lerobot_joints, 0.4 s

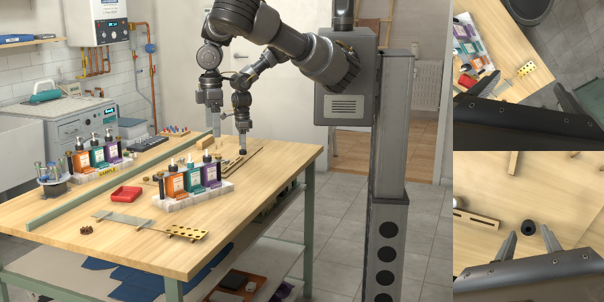R joints 87 57 -121 93 -56 -4 -73, 465 -465 53, 0 0 -100, 32 -95 0, 50. L joints 130 43 -120 129 -71 21 -165, 420 291 335, 0 0 -100, -39 92 0, 110. Torso joints 863. Base. Camera 96 1659 709, 20 -93 -30, -98 -19 -3
{"right_j1.pos": 86.6, "right_j2.pos": 57.2, "right_j3.pos": -120.8, "right_j4.pos": 93.4, "right_j5.pos": -56.2, "right_j6.pos": -3.8, "right_j7.pos": -73.1, "right_grip.pos": 45, "left_j1.pos": 129.5, "left_j2.pos": 42.9, "left_j3.pos": -119.6, "left_j4.pos": 129.3, "left_j5.pos": -71.4, "left_j6.pos": 20.8, "left_j7.pos": -164.8, "left_grip.pos": 100, "t1.pos": 862.6, "forward.pos": 0.0, "left.pos": 0.0, "turn_left.pos": 0.0}

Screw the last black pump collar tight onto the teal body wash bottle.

{"right_j1.pos": 82.7, "right_j2.pos": 55.7, "right_j3.pos": -120.9, "right_j4.pos": 90.5, "right_j5.pos": -52.9, "right_j6.pos": -4.5, "right_j7.pos": -74.3, "right_grip.pos": 45, "left_j1.pos": 129.5, "left_j2.pos": 43.0, "left_j3.pos": -119.6, "left_j4.pos": 129.3, "left_j5.pos": -71.4, "left_j6.pos": 20.8, "left_j7.pos": -164.8, "left_grip.pos": 100, "t1.pos": 862.6, "forward.pos": 0.0, "left.pos": 0.0, "turn_left.pos": 0.0}
